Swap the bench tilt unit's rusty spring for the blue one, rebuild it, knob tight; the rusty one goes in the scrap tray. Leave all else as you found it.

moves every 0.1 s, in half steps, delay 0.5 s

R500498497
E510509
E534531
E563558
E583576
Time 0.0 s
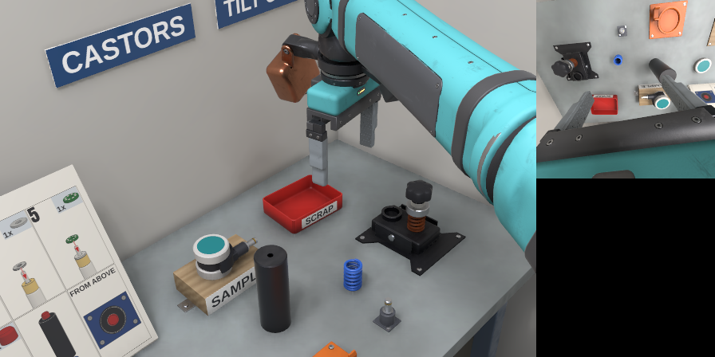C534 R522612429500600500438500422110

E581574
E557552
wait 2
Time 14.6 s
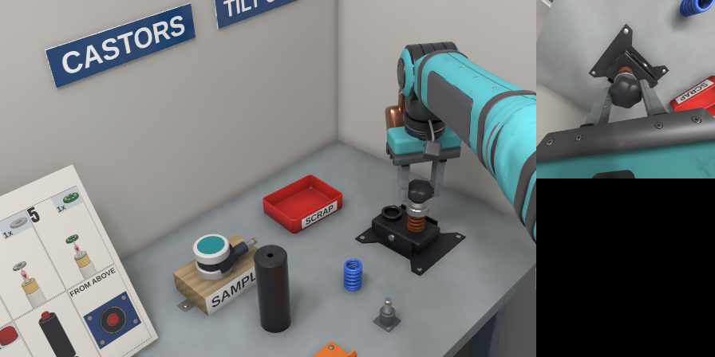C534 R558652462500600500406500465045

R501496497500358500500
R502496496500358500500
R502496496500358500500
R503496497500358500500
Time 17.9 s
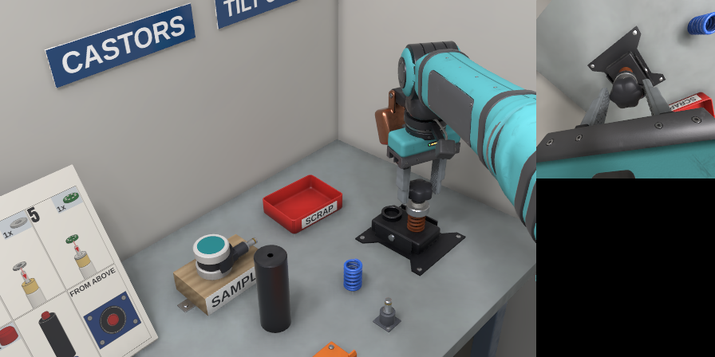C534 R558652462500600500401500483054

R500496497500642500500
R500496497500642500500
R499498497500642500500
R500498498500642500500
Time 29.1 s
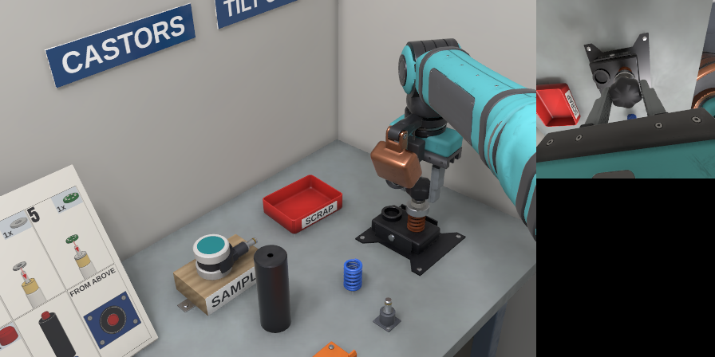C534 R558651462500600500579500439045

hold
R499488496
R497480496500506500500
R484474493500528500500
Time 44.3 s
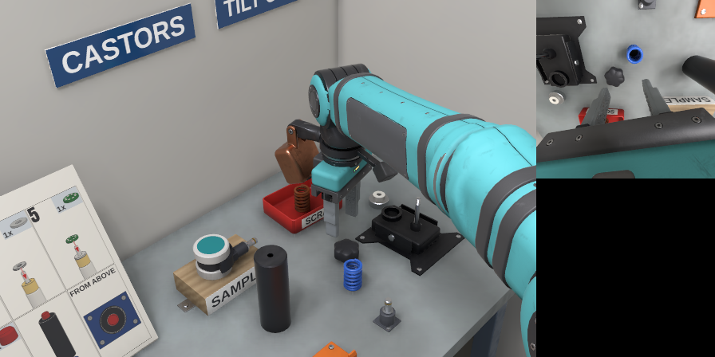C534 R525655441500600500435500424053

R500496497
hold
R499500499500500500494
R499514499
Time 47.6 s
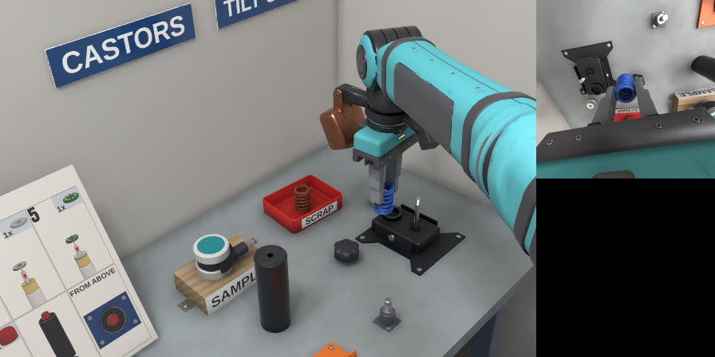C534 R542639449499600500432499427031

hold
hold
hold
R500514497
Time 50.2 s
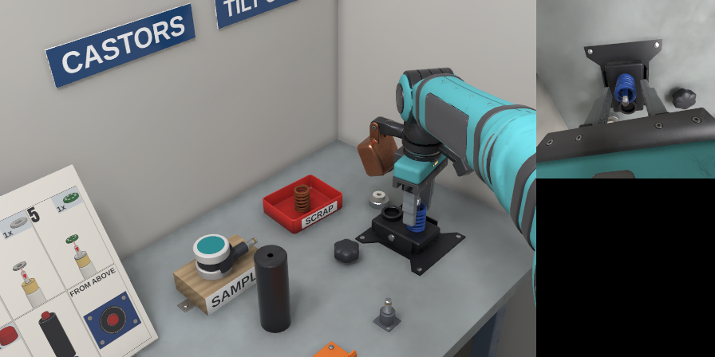C534 R558662462500600500437500422047

R449506631
R447546629
R459582599
R471600567
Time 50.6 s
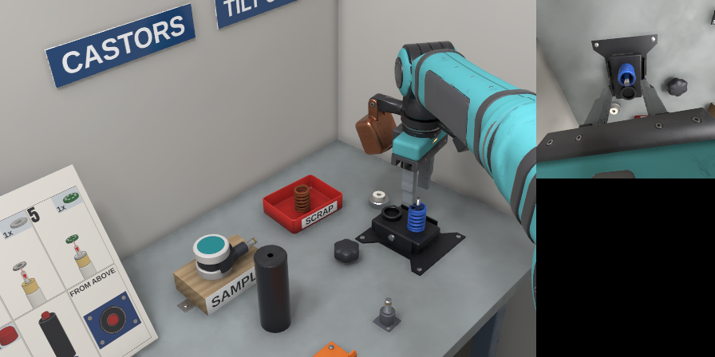C534 R556649467500600500437500422047

R488594533
R494572512
R498540501
hold
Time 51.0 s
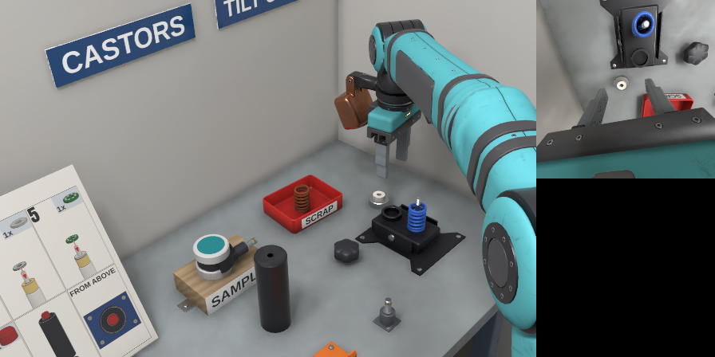C534 R548652486500600500437500422061

hold
hold
hold
R502516499500500500494
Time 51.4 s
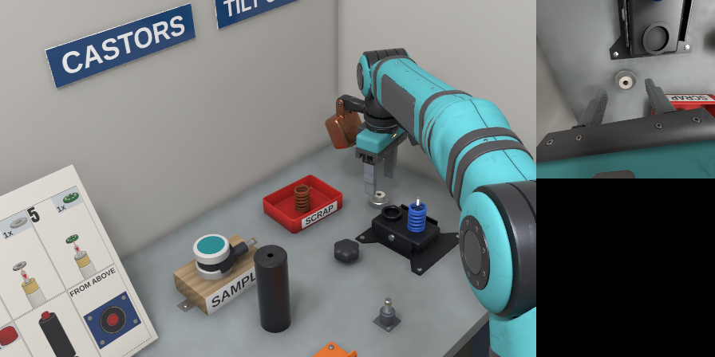C534 R546667492500600500437500422061

R502534499
R502548499
R499544498
R500528497
hold
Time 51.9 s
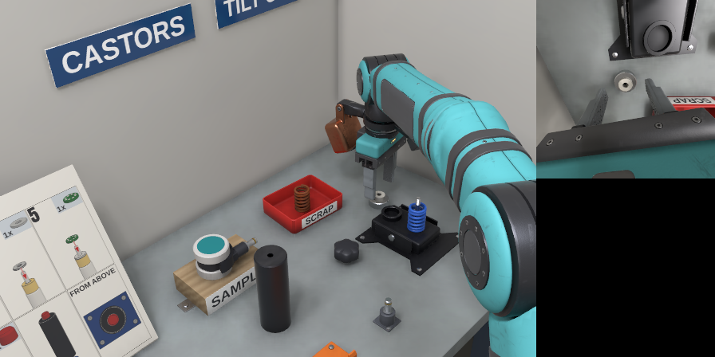C534 R546669492500600500437500422055

hold
hold
R500496497500500500481
hold
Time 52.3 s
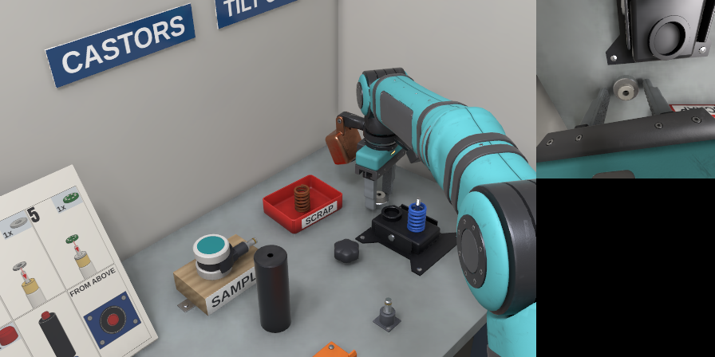C534 R546677492500600500437500422055

hold
hold
hold
R499496498500500500495
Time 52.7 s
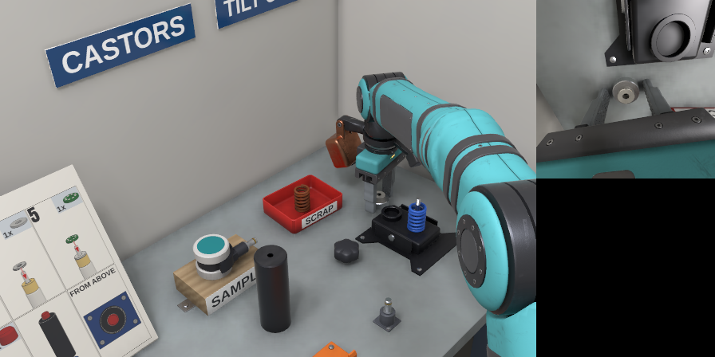C534 R546677492500600500437500422049

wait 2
R500474497
R500448497
R501412494
R504386489
R512370470
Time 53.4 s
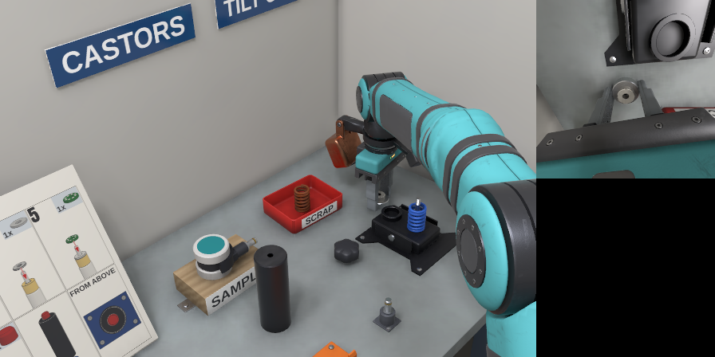C534 R546677492500600500437500422039

R521368447
R535394413
R547428386
R552470373
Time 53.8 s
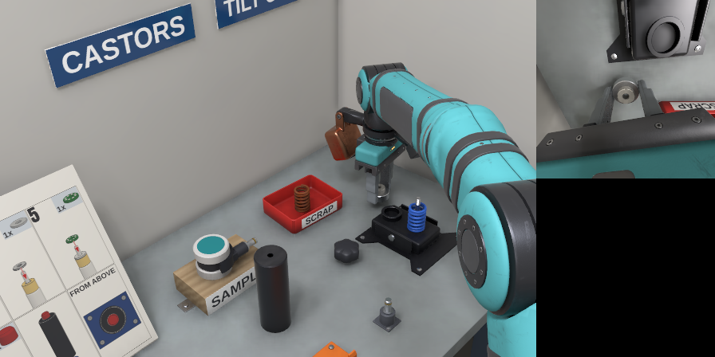C534 R546671492500600500437500422039

R549494379
R536512407
R522520438
R511516468
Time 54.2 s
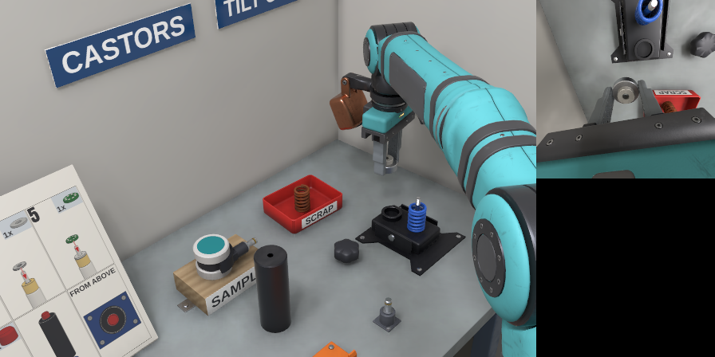C534 R548651486500600500437500422039

R504508486
hold
hold
hold
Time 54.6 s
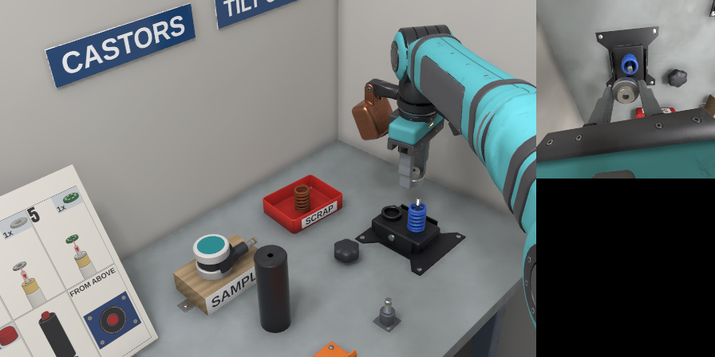C534 R557648465500600500437500422039

R500506497
R500516497
R500524497
R500526497
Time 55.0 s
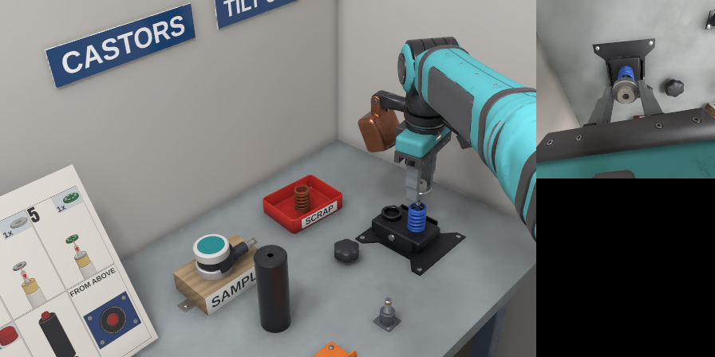C534 R558650462500600500437500422039

R500526497
R500524497
R500522497
R500520497
R500514497
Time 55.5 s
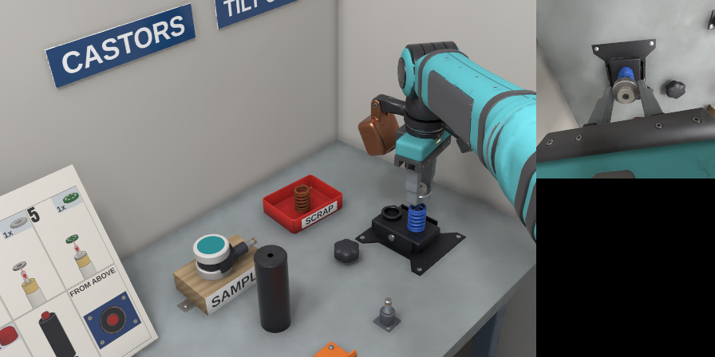C534 R558653462500600500437500422039

hold
hold
hold
R500496497500500500516
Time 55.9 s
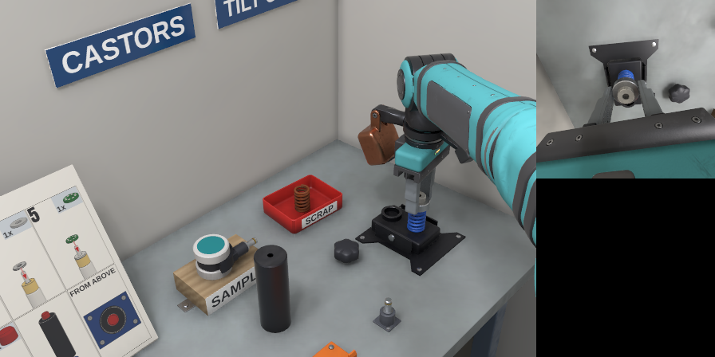C534 R558657462500600500437500422039

hold
hold
hold
R500486497
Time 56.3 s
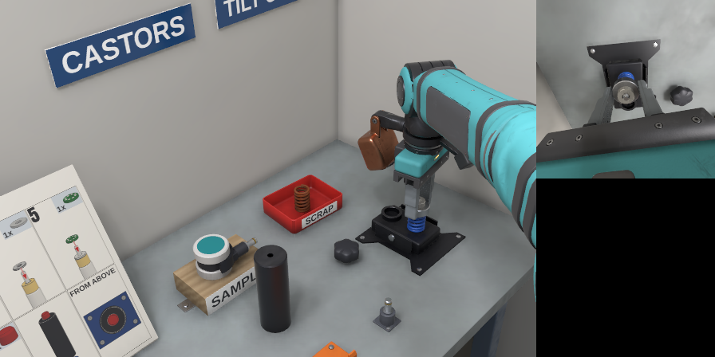C534 R558660462500600500437500422039

R500464497
R488444494
R463430486
R427438476501500502511
R392456464
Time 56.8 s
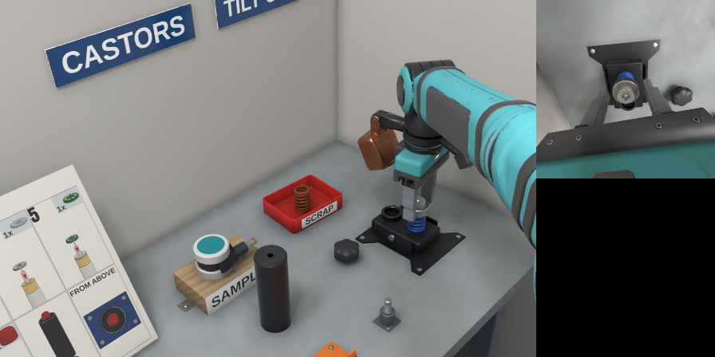C534 R558660462500600500437500422055

R371490457
R367524456500500500500
R385560462
R416586472
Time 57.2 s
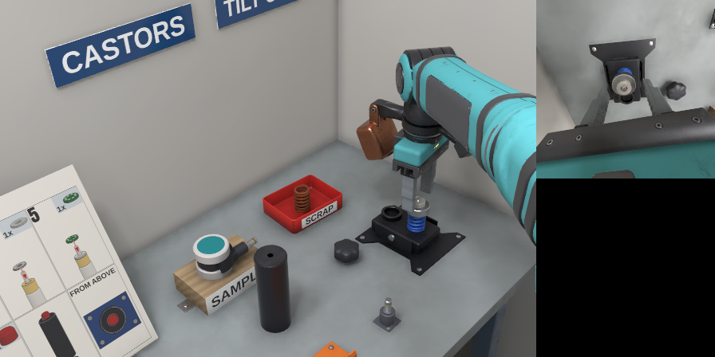C534 R555651461500600500437500422056

R449592482
R477578490
R492550493
R499524496
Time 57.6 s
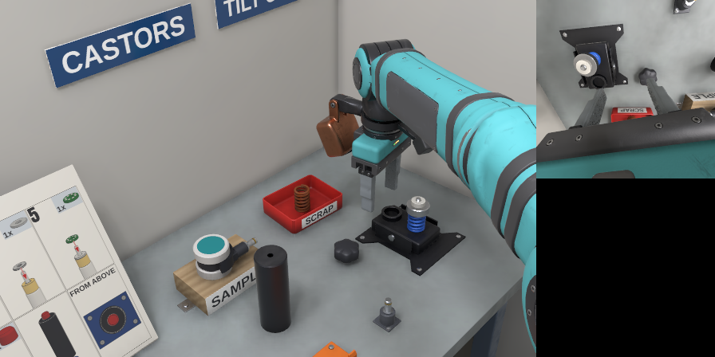C534 R534650455500600500437500422066

hold
hold
hold
R500516497500500500494
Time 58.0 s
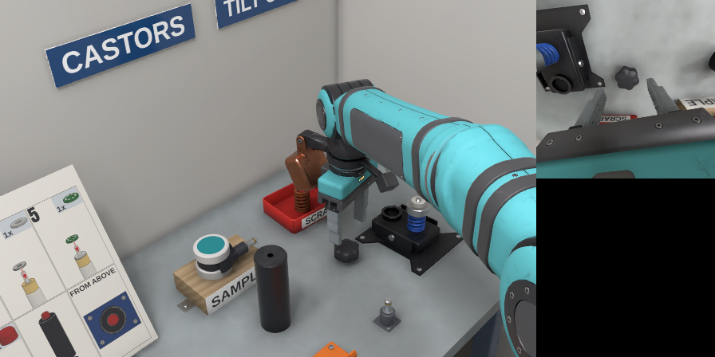C534 R526665452500600500437500422066

R500536497
R499550498
R499548498
R500532497
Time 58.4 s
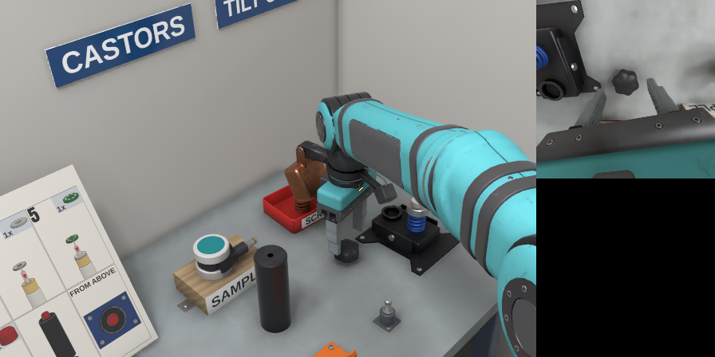C534 R526667452500600500437500422066

hold
hold
hold
R499496498500500500480
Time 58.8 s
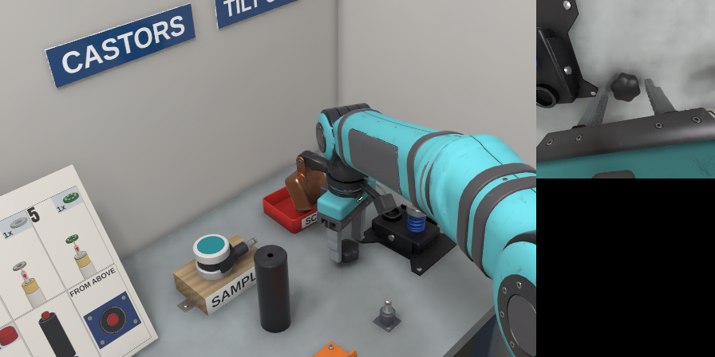C534 R525673452500600500437500422060

hold
hold
hold
hold
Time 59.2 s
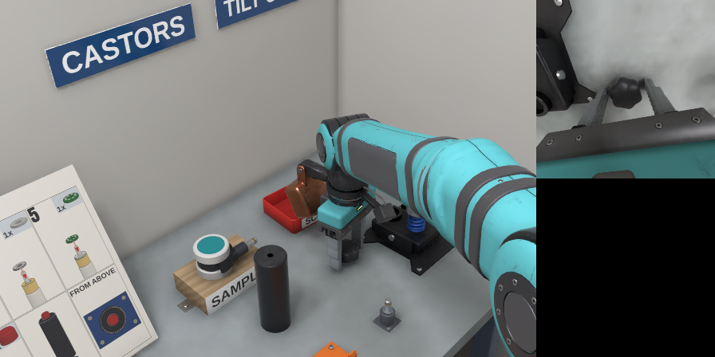C534 R526676452500600500437500422060

R500496497500500500493
hold
R500496497500500500504
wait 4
R500474497
R502446499
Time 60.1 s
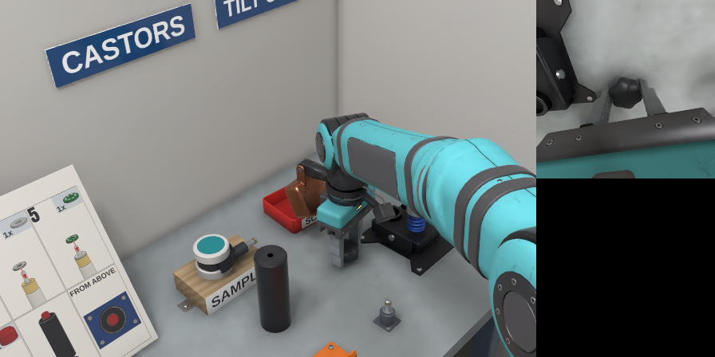C534 R525676452500600500437500422045

R504408499502492499500
R511382501503480500500
R528370506500448500500
R548376511500414500500
R564404518500386500500
R571436520500374500500
R572464520500370500500
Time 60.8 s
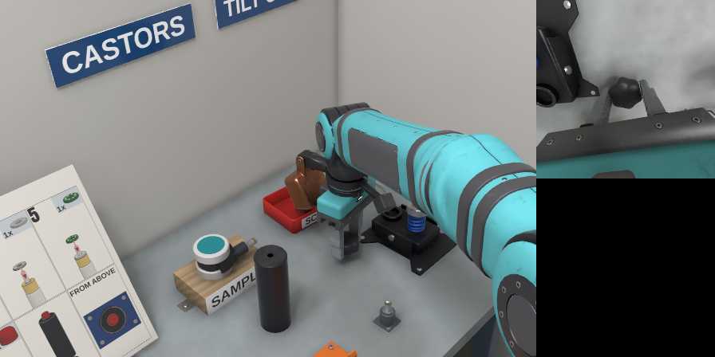C534 R526669452500600500438500422045

R572482520500368498500
R572494522500366498500
R573500520501366498500
R571504519500370500500
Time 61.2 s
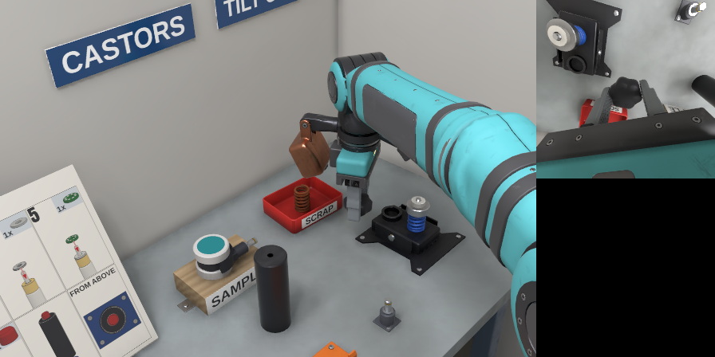C534 R532650454500600500474500404045

R567506518500378500500
R554512514500400500500
R540516509501426497500
R523514504501456497500
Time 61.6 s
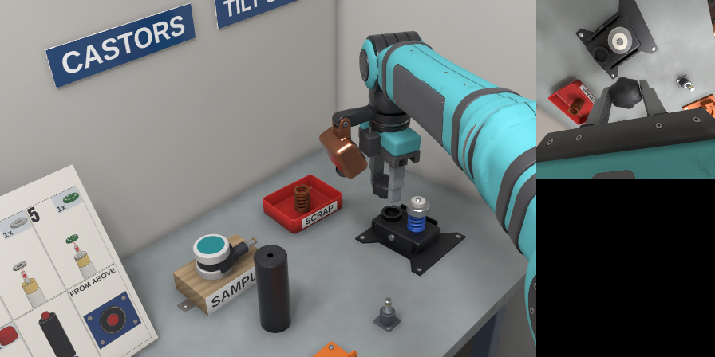C534 R545646459500600500555500417045

R511508501
R504502499500492500500
R500498498
hold
